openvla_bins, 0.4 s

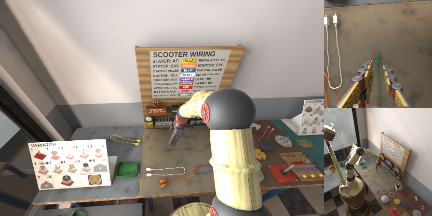R 70 233 882, -20 75 63, -4 -65 76, 23. Base. Camera 863, 0 -76 -65

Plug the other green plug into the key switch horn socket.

126 129 127 128 126 127 45 128 128 128
